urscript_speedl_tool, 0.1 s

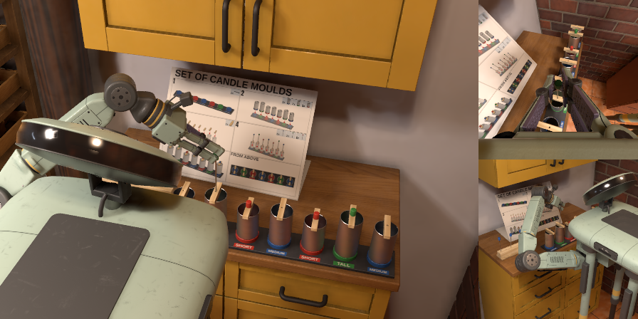R -39 757 1041, 79 61 2, 4 -1 -100, 13. Camera 1017, 2 60 80, 100 -3 0

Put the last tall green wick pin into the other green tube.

speedl(in_tool([-0.097, -0.003, 0.076, 0.00, 0.00, 0.00]), a=5)
rq_move(241)
